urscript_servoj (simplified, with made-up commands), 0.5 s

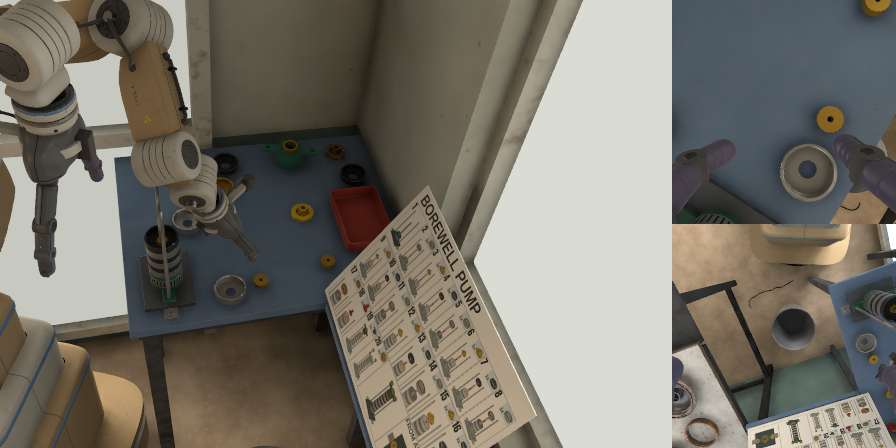R joints 169 -16 -143 66 -51 95 80, 340 -67 443, 0 0 -100, 0 100 0, 126, tips 0 -74 146, 0 74 147. L joints 119 0 -133 89 -67 14 -41, 468 211 100, 20 32 -93, 84 -55 -1, 63, tips 0 40 146, 0 -40 146. Torso joints 419. Base. Camera 649 -576 1080, -1 67 -75, 98 14 11
right: servoj([2.9478, -0.2804, -2.4882, 1.1546, -0.8816, 1.6565, 1.3908])
right: rq_move(0)
right: set_thumb([0.000, -0.074, 0.146])
right: set_index([0.000, 0.074, 0.147])
left: servoj([2.0783, -0.0046, -2.3128, 1.5461, -1.1661, 0.2479, -0.7164])
left: rq_move(127)
left: set_thumb([0.000, 0.040, 0.146])
left: set_index([0.000, -0.040, 0.146])
set_torso([0.419])
set_base([0.000, 0.000, 0.0000])

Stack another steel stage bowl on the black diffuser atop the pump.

right: servoj([2.9471, -0.2780, -2.4834, 1.1584, -0.8859, 1.6526, 1.3901])
left: servoj([1.8417, -0.1953, -2.3070, 1.2085, -1.2406, 0.2593, -0.6074])
left: rq_move(126)
set_torso([0.420])
